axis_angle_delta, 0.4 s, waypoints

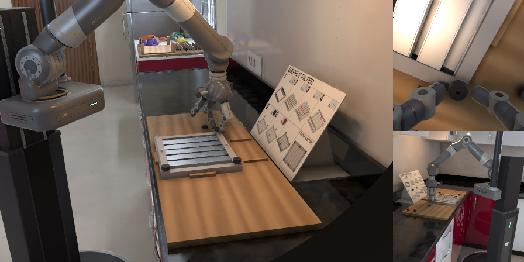R 457 416 71, -3 2 -100, -89 45 3, 31, tips 0 -28 176, 30 125 157, 0 26 178, -30 125 157. Base. Camera 1110 -828 586, -48 80 -36, 86 50 -3

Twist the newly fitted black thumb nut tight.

position: 0.0 -0.1 0.0; rotation: -0.01 0.00 1.00 37.2; gripper: 2.4; thumb: 0.0 0.4 0.0; index: 0.0 0.0 0.0; middle: 0.0 -0.5 0.0; ring: 0.0 0.1 -0.1
base: 0.0 0.0 0.0
